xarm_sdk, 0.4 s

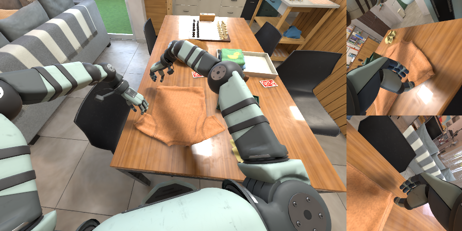R 682 -69 824, 2 -1 -100, 47 88 0, 24, tips 13 21 104, 17 57 105, 3 58 105, -11 58 102. L 498 54 816, -1 0 -100, 54 84 0, 24, tips 13 -21 104, 18 -58 106, 4 -57 105, -10 -58 102. Base. Head -14 55. Camera 125 -18 1277, 55 -14 -82, -24 -97 0
right.set_servo_cartesian([682.4, -69.4, 823.7, -180.0, 1.6, 151.7])
right.set_gripper_position(251)
right.move_thumb(12.7, 21.1, 104.1)
right.move_index(17.5, 57.3, 105.1)
right.move_middle(3.3, 57.6, 105.1)
right.move_ring(-10.7, 58.1, 102.1)
left.set_servo_cartesian([498.4, 54.3, 815.5, -179.8, -0.7, 147.6])
left.set_gripper_position(249)
left.move_thumb(12.7, -21.4, 104.3)
left.move_index(17.5, -57.8, 105.6)
left.move_middle(3.6, -57.3, 105.0)
left.move_ring(-10.5, -58.3, 102.1)
base.move(0.0, 0.0, 0.0)
head.move(-14.0, 55.1)

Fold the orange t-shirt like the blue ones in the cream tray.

right.set_servo_cartesian([685.1, -61.9, 794.5, -180.1, 2.7, 155.5])
right.move_thumb(12.8, 20.7, 104.3)
right.move_index(17.4, 57.5, 105.2)
right.move_middle(3.3, 57.1, 105.6)
right.move_ring(-10.7, 58.2, 102.1)
left.set_servo_cartesian([496.2, 56.6, 793.5, -179.9, -0.4, 142.8])
left.set_gripper_position(253)
left.move_thumb(12.8, -20.5, 104.6)
left.move_index(17.5, -57.8, 105.2)
left.move_middle(3.6, -57.2, 105.1)
base.move(0.1, -0.1, 0.0)
